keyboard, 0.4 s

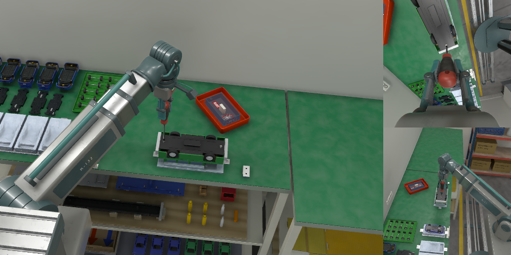R -27 1105 1058, 0 100 0, -41 0 -91, 29. Base. Camera 1337, 4 74 67, 100 -5 0

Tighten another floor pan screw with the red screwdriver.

> a2 f1 w1 e48 x5
